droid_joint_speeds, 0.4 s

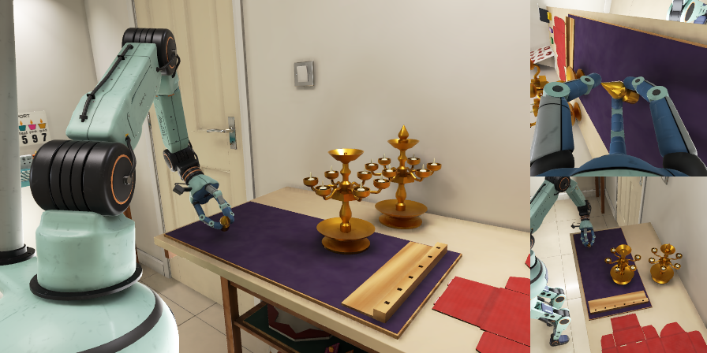R joints -34 42 102 -41 77 -6, 353 92 66, -12 -78 -61, 29 56 -78, 33, tips 0 -37 147, 17 7 150, -18 7 150. Torso joints 245. Base. Camera -299 -571 418, 76 60 -25, 60 -79 -6

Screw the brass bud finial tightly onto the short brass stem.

[-0.03, 0.37, -0.38, -0.12, 0.57, -0.26, 0.87, 0.000, 0.000, 0.000, 0.000, 0.000, 0.000, 0.000, 0.000, 0.000, 0.000, 0.000, 0.000, 0.000]
